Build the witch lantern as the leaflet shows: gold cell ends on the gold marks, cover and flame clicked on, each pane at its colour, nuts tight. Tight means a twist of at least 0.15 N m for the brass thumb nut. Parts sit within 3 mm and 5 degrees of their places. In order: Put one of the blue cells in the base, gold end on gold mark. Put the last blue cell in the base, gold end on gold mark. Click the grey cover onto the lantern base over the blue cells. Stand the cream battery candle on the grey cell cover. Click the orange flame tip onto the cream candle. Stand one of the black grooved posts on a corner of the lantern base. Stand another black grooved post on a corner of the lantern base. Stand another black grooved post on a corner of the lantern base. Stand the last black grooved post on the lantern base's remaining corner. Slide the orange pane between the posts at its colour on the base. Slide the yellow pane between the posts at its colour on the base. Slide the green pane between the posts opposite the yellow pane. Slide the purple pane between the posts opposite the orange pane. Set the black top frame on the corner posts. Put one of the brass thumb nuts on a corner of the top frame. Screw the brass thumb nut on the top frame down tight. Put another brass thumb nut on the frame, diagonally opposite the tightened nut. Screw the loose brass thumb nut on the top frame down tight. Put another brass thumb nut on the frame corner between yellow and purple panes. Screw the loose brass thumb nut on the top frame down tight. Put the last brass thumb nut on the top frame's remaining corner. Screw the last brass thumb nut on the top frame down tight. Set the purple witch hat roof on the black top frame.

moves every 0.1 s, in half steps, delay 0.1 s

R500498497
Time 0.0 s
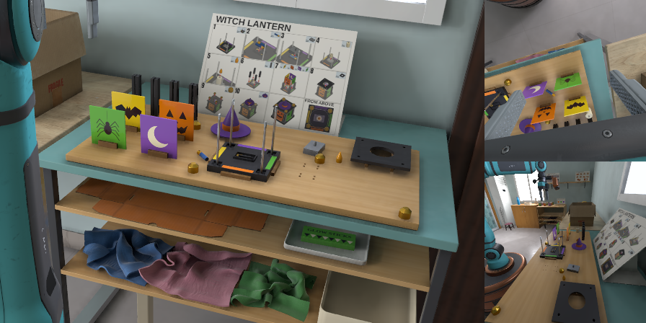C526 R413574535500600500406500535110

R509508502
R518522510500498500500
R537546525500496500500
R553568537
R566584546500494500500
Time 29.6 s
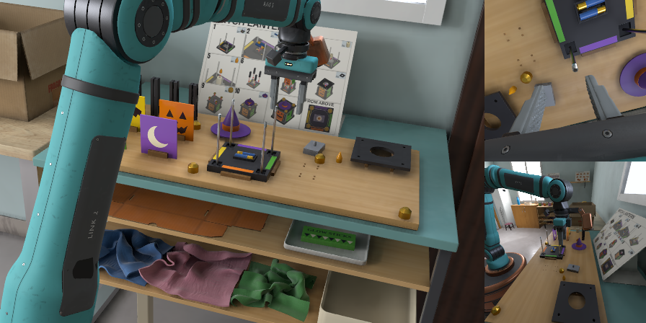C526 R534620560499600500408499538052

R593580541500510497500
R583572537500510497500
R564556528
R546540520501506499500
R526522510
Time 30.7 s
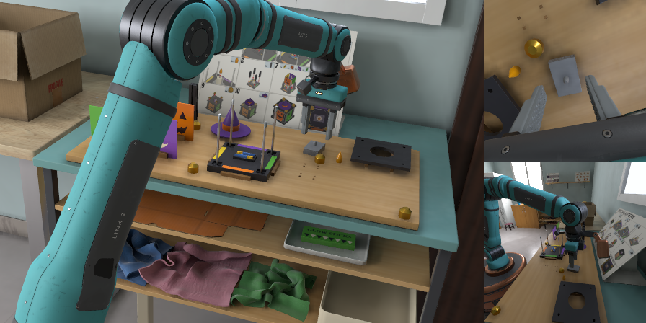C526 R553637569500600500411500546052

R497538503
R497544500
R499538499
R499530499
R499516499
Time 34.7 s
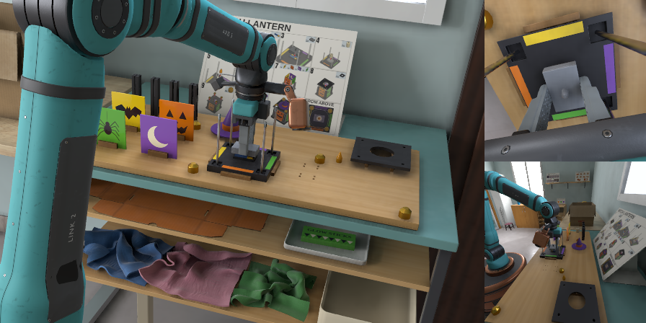C526 R509639546500600500529500596038

hold
R499504499
R499510499
R499514499
R499514499
hold
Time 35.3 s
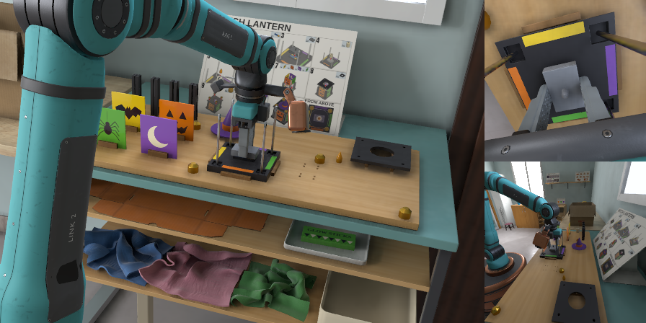C526 R509640546500600500529500596038

hold
hold
hold
R499504499
R499508499
R499512499
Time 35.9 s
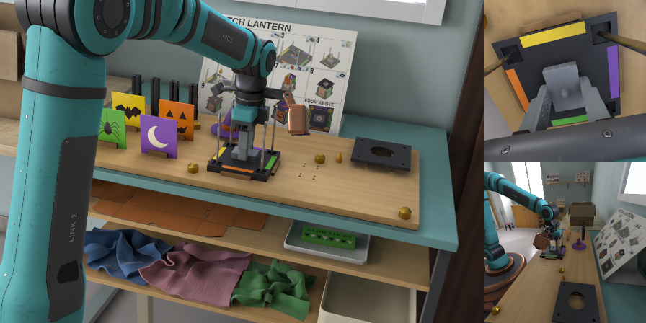C526 R509642546500600500529500596038

R499514499
R499516499
R499514499
R499506499
R499498499
R499496499
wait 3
R499496499500500500510
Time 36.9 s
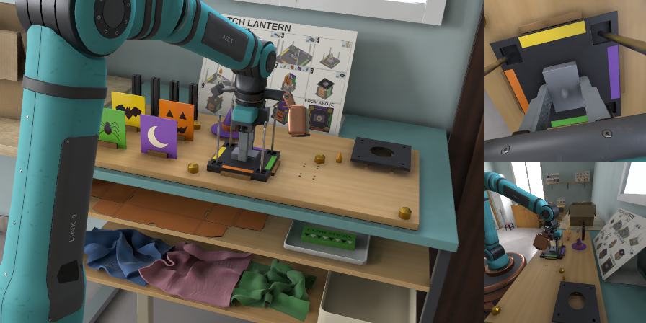C526 R509642546500600500529500596038

R499496499500500500509
hold
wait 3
R499474499
R499448499
R499410499
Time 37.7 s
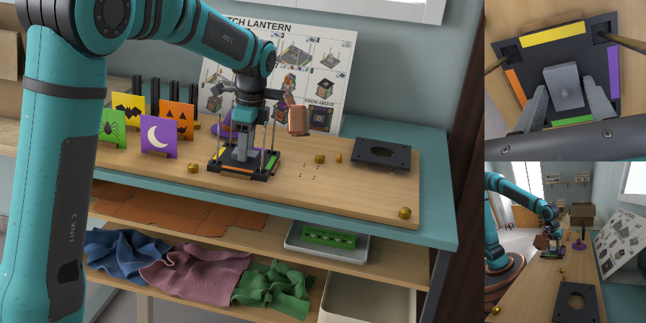C526 R509642546500600500529500596047

R497382500
R492366503501496499500
R481364512500490497500
R455386532500476497500
R430416553499462499500
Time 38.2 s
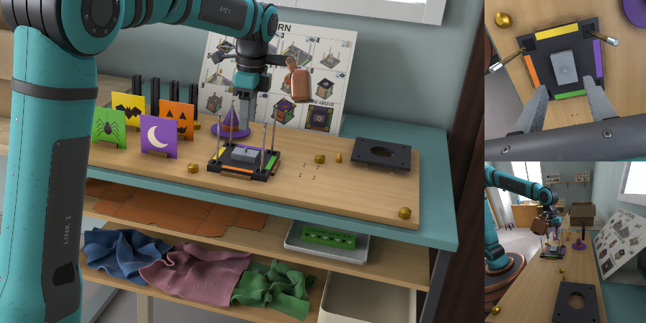C526 R508620546501600500527500596047

R407456573499448499500
R396488582500442497500
R390506586500438497500
R387514586501438496497
R385518588501438496500
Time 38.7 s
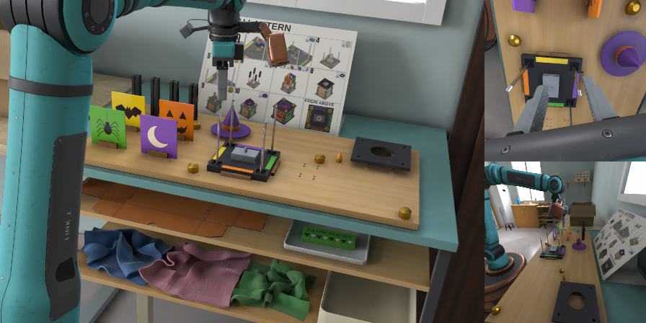C526 R491611560503600500494500600047

R385518588503438497500
R388518588503438497500
R388518588503438497500
R388518588503438497500
R387518589504438498500
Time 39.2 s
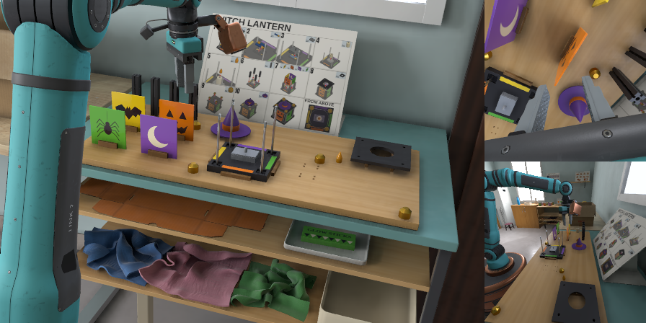C526 R469614578506600502453501588044

R387520589503438500500
R388524588503438500500
R390530586503440500500
R392540583504442498500
R405554573506448500500
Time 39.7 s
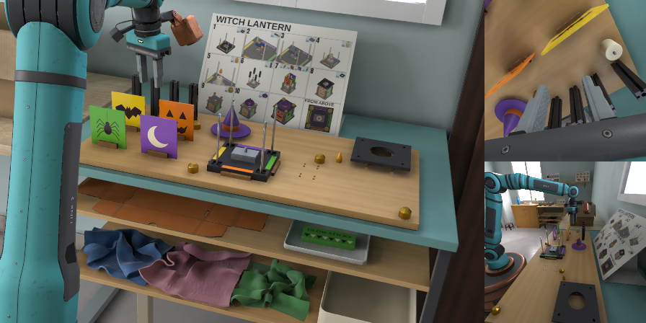C526 R446619595506600506420501560044

R424564560504456501500
R448564539504470501500
R471554523501484501500
R488534508
hold
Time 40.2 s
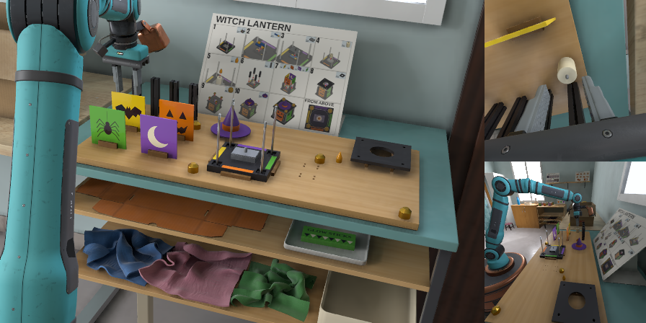C526 R431631607504600509406501535044

R501504499
hold
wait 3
R503496497
hold
hold
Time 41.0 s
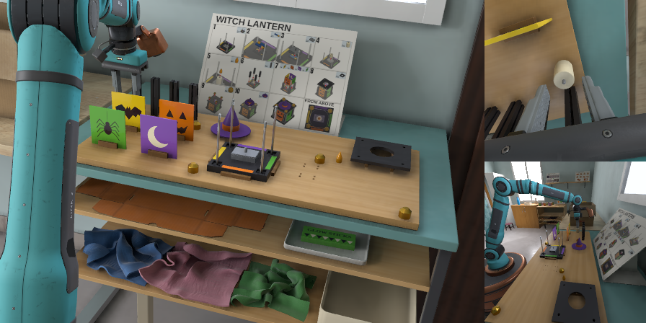C526 R431633607504600509406501535044

R504510498
R504524498
R504538498
R503542497
R501538496
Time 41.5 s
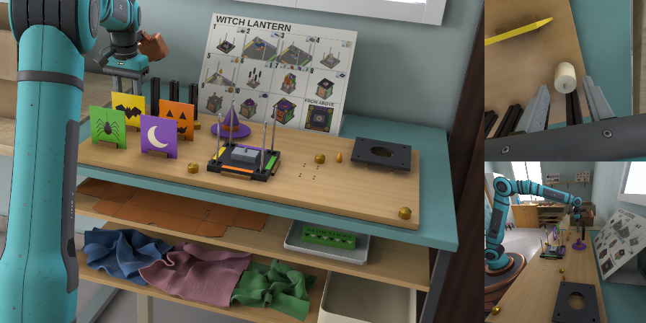C526 R431637607504600509406501535044

R500528497
R500516497
hold
hold
hold
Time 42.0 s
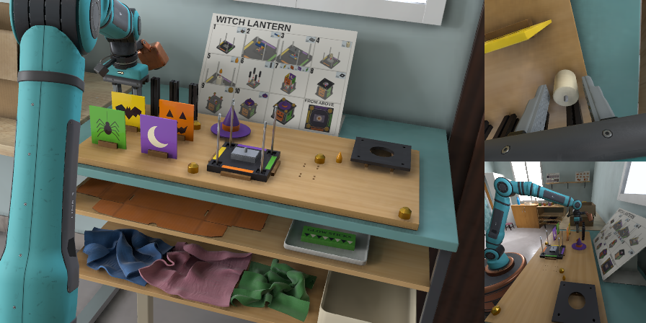C526 R431642607504600509406501535044

R501498499501500501460
R501498499500500500460
R501496499500500500463
hold
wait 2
R503476497
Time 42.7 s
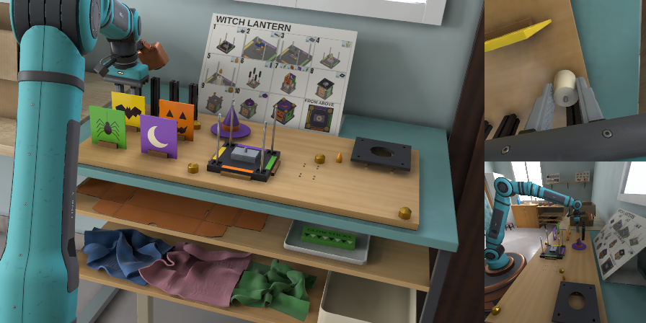C526 R431642607504600509406501535029

R507450493
R520418481
R538398467
R558394450
R576406437
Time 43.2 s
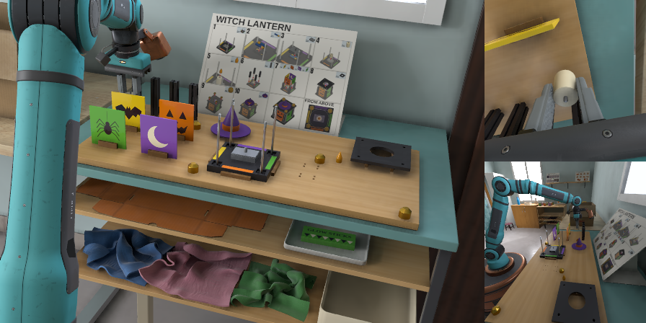C526 R434633605504600509406500535029

R590424425
R599438420
R603448416
R606456413
R607462411
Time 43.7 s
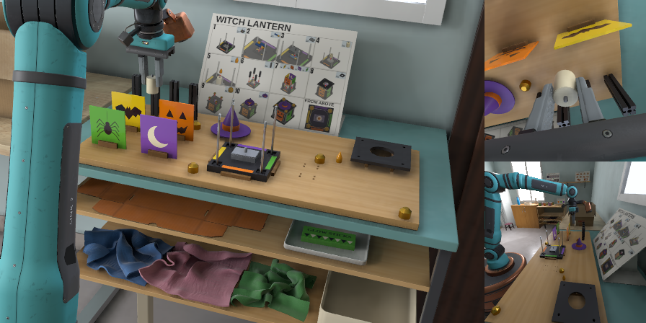C526 R451617592503600509406500535029

R609462410
R609462410
R607462411
R607464411
R608464414
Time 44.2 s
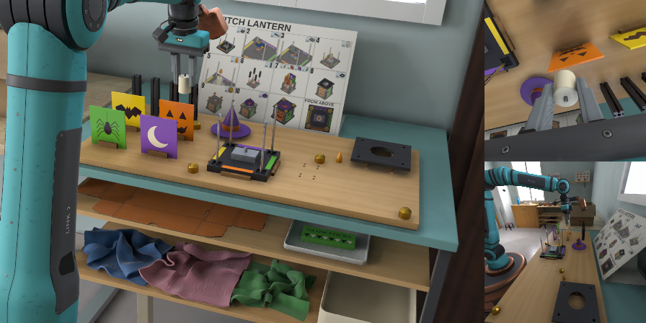C526 R473610574503600509406500535029

R607466411501500499500
R607474411
R607492411
R603518416
R590556428
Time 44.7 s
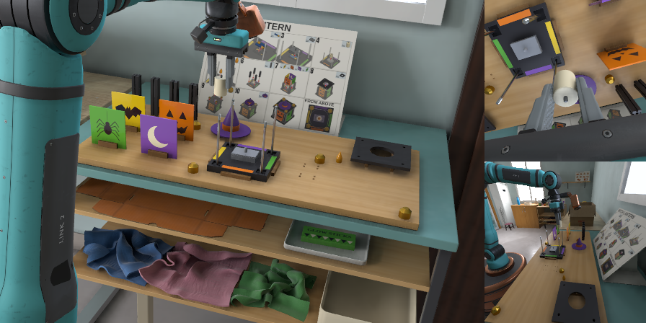C526 R495605557503599510406500535029

R571586443
R546604461
R527606476
R512590487
R503566494
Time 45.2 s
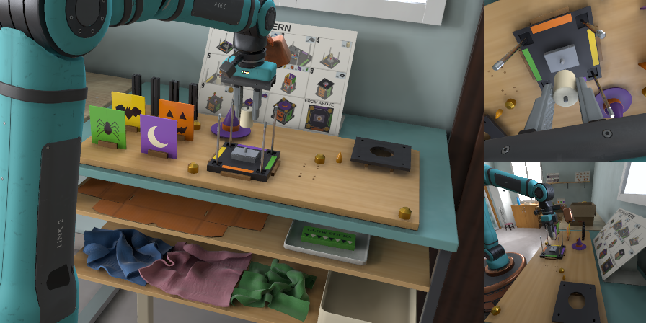C526 R509621546503599510406500535029

R498538496
hold
hold
R499498499
hold
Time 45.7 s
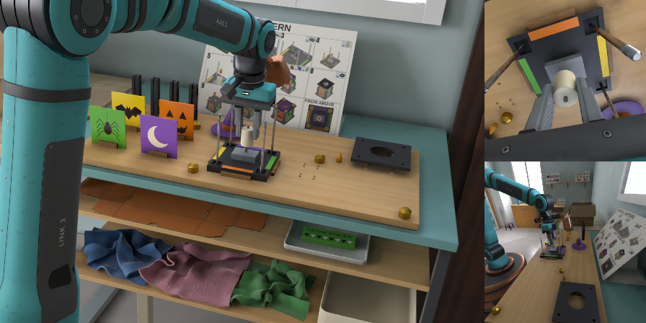C526 R509630545504599510406500535029

hold
hold
hold
R497498500
R496498502
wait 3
R499504499
R499510499
R499516499
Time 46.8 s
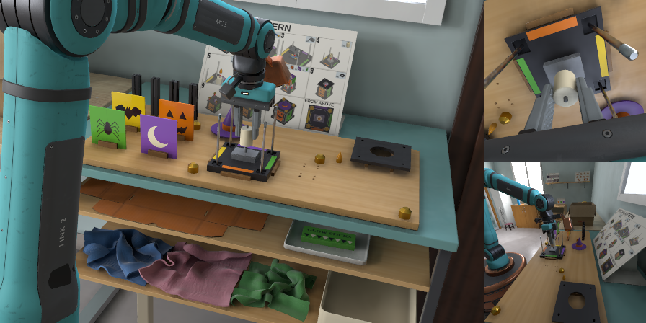C526 R509630546504599510406500535029

R499518499
R499518499
R499518499
R499514499
hold
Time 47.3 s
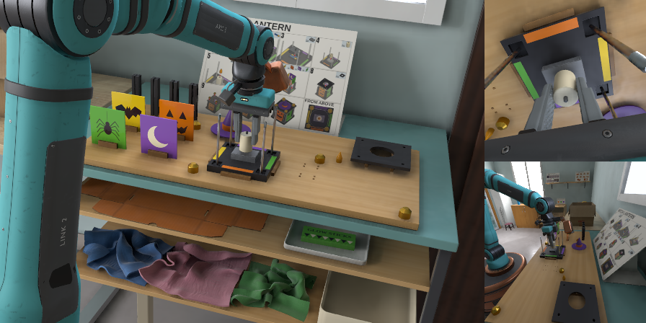C526 R509634546504599510406500535029

hold
hold
R499498499500500500512
hold
R499498499
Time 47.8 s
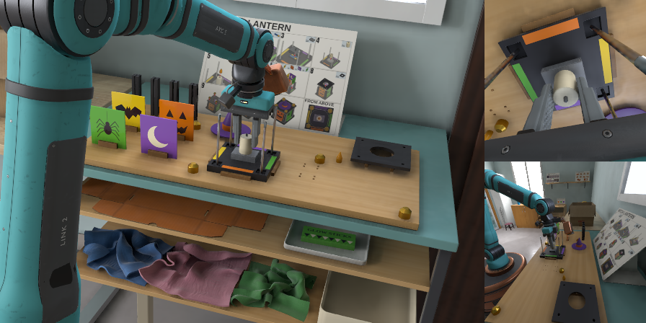C526 R509635546504599510406500535040

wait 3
R499474499
R501448499500498500500
R508410500500494500500
R520388502500488500500
R543382506497476500500
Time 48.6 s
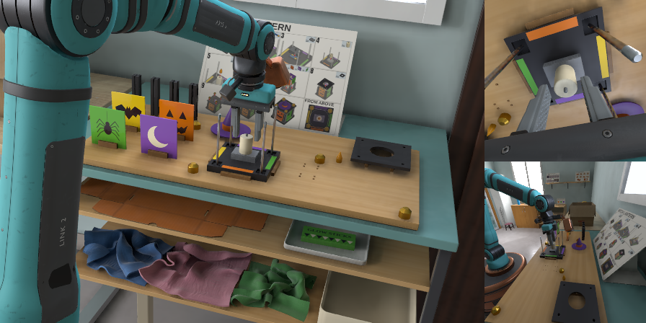C526 R509629546504599510406500534041

R571394511496462502500
R600426515494448500500
R621460518493438502500
R633496520492432500500
R637518521493428499487
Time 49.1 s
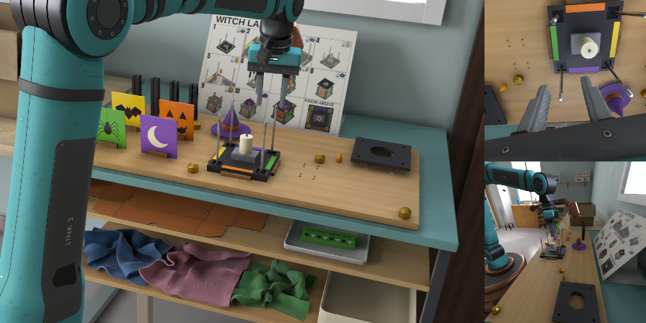C526 R524610548501600508400500508041

R636536520493428499500
R634544519494430497500
R627556518494434497500
R620568517494438497500
R598580513496448496500
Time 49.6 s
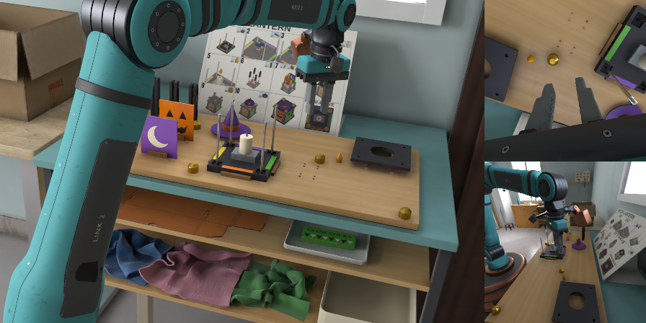C526 R551617553499600503409500460028

R576586512496460496500
R547576508497476497500
R524560503499486499500
R510536501
hold
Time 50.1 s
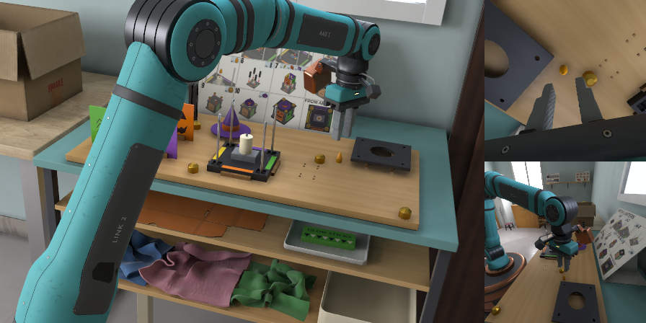C526 R566633555500600500423499437028

hold
hold
hold
R499514499
R499532499
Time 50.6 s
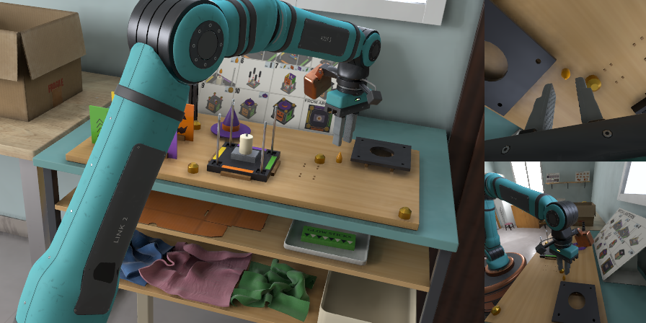C526 R567635556500600500423500436028

R499548499
R497554500
R497548500
R497538500
R499522499
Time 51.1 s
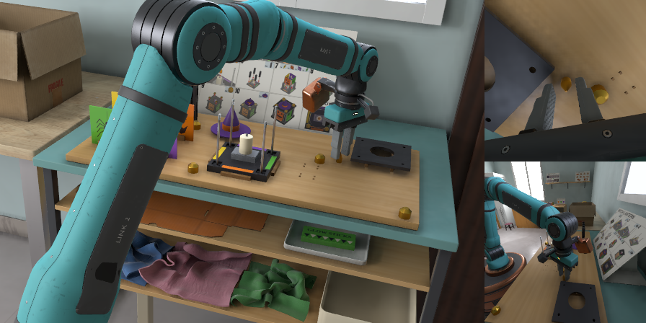C526 R567645556500600500423500436028

hold
R499500499
hold
hold
R499496499501500499473
hold
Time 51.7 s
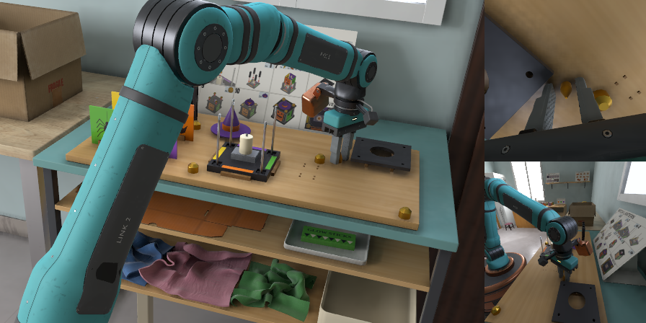C526 R567647556500600500423500436028

hold
hold
hold
hold
R496474499
R490448499
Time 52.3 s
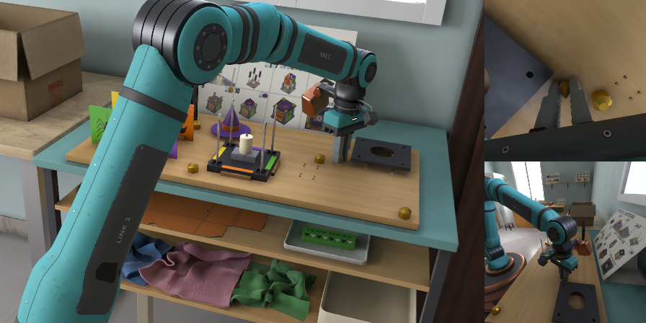C526 R567647556500600500423501436013

R474414496
R456392492499500501500
R430386488
R411390485
R394402483499500501500
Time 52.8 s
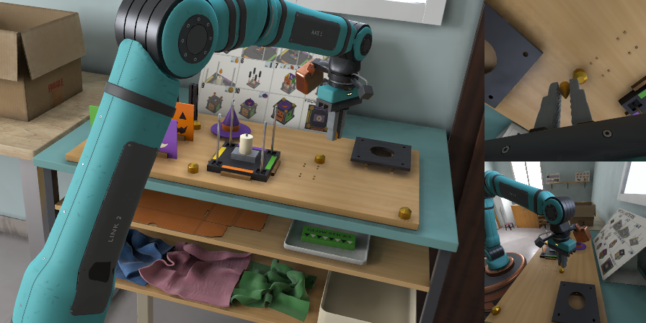C526 R559630554500600500423500436013

R383414480497500503500
R374424478
R370432480
R366440478497502503500
R363452479
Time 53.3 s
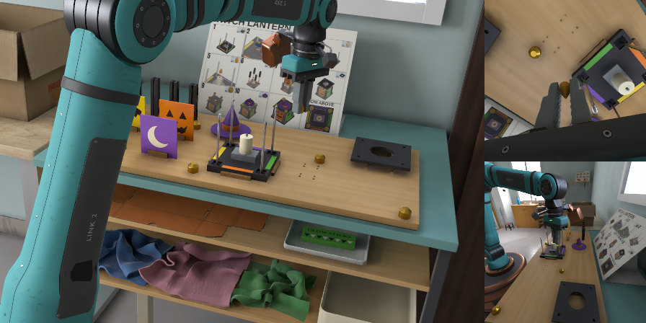C526 R536614551499600499423498436013

R364484477499500504500
R373516479499500504500
R400556482
R433580488
R464580492
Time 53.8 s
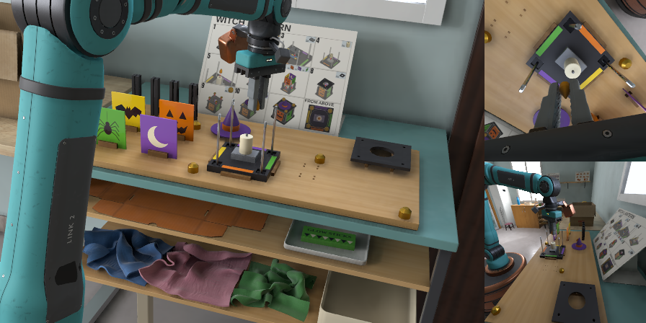C526 R511615547497600497423496436013

R484566497
R494538497
R497518497
hold
hold
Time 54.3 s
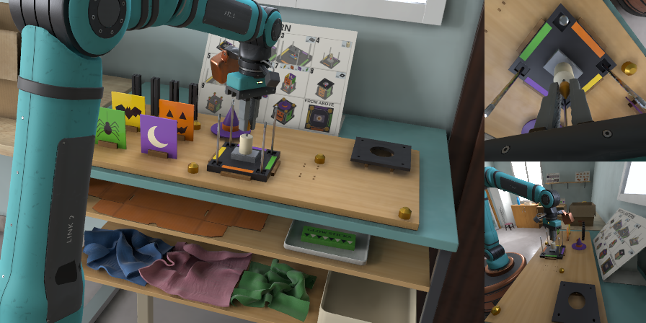C526 R509626546497600497423496436013

hold
R500506500
R500514500
R500518500
R499518499
hold
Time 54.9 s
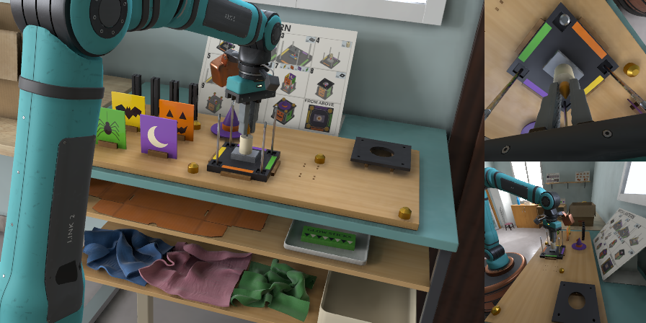C526 R509628546497600497423496436013

hold
hold
R499510499
R499512499
R499512499
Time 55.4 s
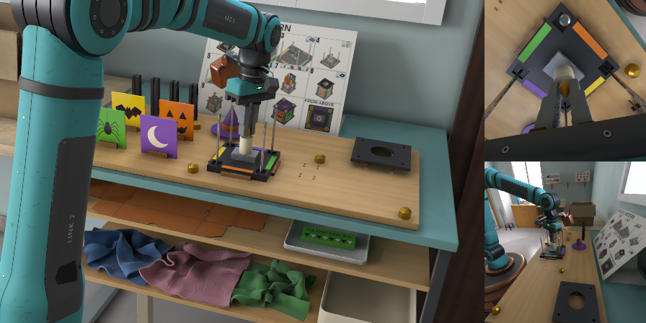C526 R509629546497600498423496436013

hold
R499502499
R499498499
R499496499
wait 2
R497496497500500500511
hold
